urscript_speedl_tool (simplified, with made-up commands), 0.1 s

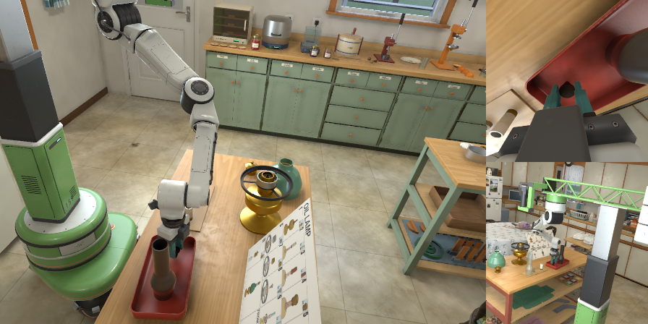R -141 795 660, 0 100 0, -45 0 -89, 30. Base. Camera 840, 5 56 83, 100 -9 0

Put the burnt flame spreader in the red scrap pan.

speedl(in_tool([0.000, 0.000, 0.000, 0.00, 0.00, 0.00]), a=5)
rq_move(134)
set_base([0.000, 0.000, 0.00])
